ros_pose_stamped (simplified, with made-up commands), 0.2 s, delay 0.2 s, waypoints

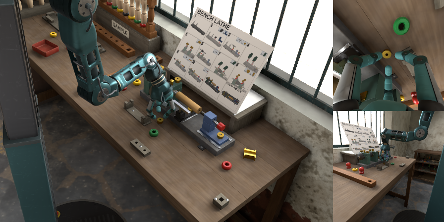R 403 128 51, 0 0 -100, -77 63 0, 36, tips 0 -26 152, 23 13 153, -23 13 152. Base. Camera -12 -1047 1093, 27 72 -64, 95 -30 7
pose: {position: {x: 0.4027, y: 0.1282, z: 0.0507}, orientation: {x: -0.429, y: 0.903, z: 0.001, w: 0.002}}
gripper: {position: 0.0361}
thumb: {thumb_x: 0.0000, thumb_y: -0.0259, thumb_z: 0.1522}
index: {index_x: 0.0233, index_y: 0.0135, index_z: 0.1527}
middle: {middle_x: -0.0227, middle_y: 0.0131, middle_z: 0.1524}
base: {forward: 0.0000, left: 0.0000, turn_left: 0.000}

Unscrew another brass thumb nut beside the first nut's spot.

pose: {position: {x: 0.3929, y: 0.1414, z: 0.0999}, orientation: {x: -0.557, y: 0.831, z: 0.000, w: 0.000}}
gripper: {position: 0.0360}
thumb: {thumb_x: 0.0000, thumb_y: -0.0253, thumb_z: 0.1522}
index: {index_x: 0.0238, index_y: 0.0137, index_z: 0.1526}
middle: {middle_x: -0.0228, middle_y: 0.0130, middle_z: 0.1523}
base: {forward: 0.0001, left: 0.0000, turn_left: 0.001}
